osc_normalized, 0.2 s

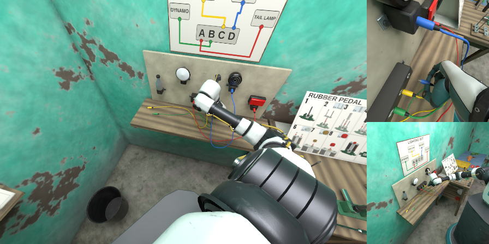R 369 -550 82, 47 -13 -87, -78 -52 -35, 0, tips 18 35 106, 20 56 108, 7 45 62, -10 43 56, -22 42 51. Base. Head -41 48. Camera 69 -57 639, 48 -43 -77, -65 -76 2

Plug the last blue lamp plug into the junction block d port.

[0.009, -0.023, -0.004, -0.002, 0.003, -0.009, 1.00, 0.005, -0.025, 0.011, -0.008, 0.023, 0.016, 0.000, 0.000, 0.000, 0.000, 0.000, 0.000, 0.000, 0.000, 0.000, 0.000, 0.000, 0.000, 0.000, 0.000]
